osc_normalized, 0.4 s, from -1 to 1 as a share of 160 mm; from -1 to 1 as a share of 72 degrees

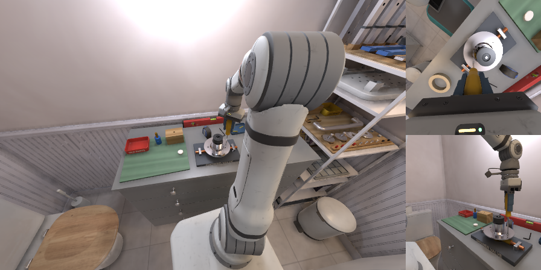R 466 -144 193, -1 0 -100, 73 69 -1, 27. Base. Camera 1 127 664, 68 -20 -70, -28 -96 0

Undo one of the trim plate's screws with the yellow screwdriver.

[0.001, 0.000, 0.032, 0.000, 0.005, -0.003, 1.00, 0.000, 0.000, 0.000]
